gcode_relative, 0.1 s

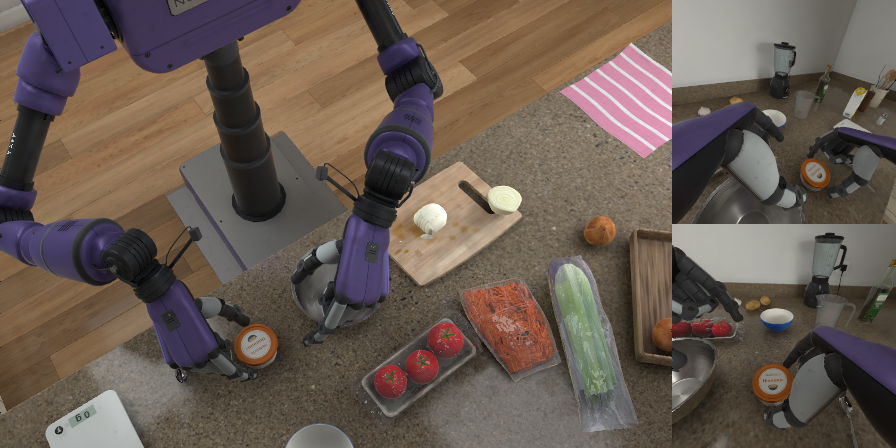R 791 -373 958, 19 49 -85, 93 -37 0, 68, tips 26 17 218, 26 147 220, 11 76 127, -17 71 113, -37 69 102. L 841 -230 1080, -25 -62 -74, -93 37 0, 82, tips 27 -8 218, 27 -156 219, 11 -76 130, -17 -70 116, -37 -69 104. Camera 1431 -453 2400, -47 25 -85, 55 83 -6

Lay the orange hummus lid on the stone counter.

T1 G91 G1 X1.4 Y3.9 Z-6.5 A0.0 B0.0 C0.0 S77.1
T2 G91 G1 X0.0 Y0.0 Z0.0 A0.0 B0.0 C0.0 S82.1
